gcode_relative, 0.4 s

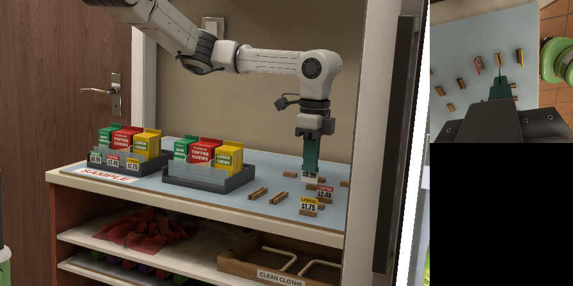R 634 -329 108, 1 0 -100, -100 0 -1, 2. Base. Camera -579 -746 436, 85 47 -22, 49 -87 4

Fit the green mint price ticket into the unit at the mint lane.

G91 G1 X-8.1 Y83.6 Z30.8 A0.0 B-0.8 C0.0 S0.0
